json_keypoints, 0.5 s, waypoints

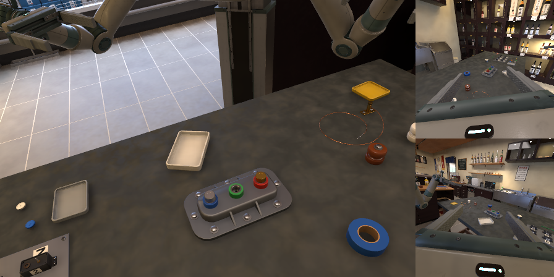R 647 -135 246, 4 100 -7, 100 -4 -3, 128. L 364 508 242, 96 -22 -17, -19 -97 17, 128. Camera 1088 509 465, -63 -42 -65, -47 88 -11
{"right": {"points": [642.6, -254.5, 254.0, 573.6, -131.8, 247.6, 721.4, -138.1, 243.6]}, "left": {"points": [248.2, 534.7, 261.9, 349.3, 436.8, 254.6, 377.7, 579.8, 229.3]}}

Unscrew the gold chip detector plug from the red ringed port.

{"right": {"points": [643.1, -254.2, 253.8, 574.1, -131.5, 247.3, 721.9, -137.8, 243.4]}, "left": {"points": [347.9, 505.1, 272.5, 422.1, 421.5, 190.0, 477.5, 540.9, 237.8]}}
